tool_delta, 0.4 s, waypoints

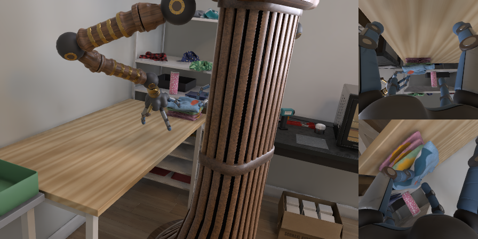R 192 521 1989, -77 62 16, -61 -78 13, 32, tips 0 -26 179, 146 0 158, 0 25 179, -145 0 159. L -50 528 1660, 22 77 60, -86 44 -25, 195, tips 0 110 179, 110 0 179, 0 -110 179, -110 0 179. Base. Camera 1427, 3 32 95, 100 -9 0

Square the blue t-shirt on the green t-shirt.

R502498499507500500511t500495500i500500500m500506500r498500499 L500500500t500501500i500500500m500500500r500500500 B500500500
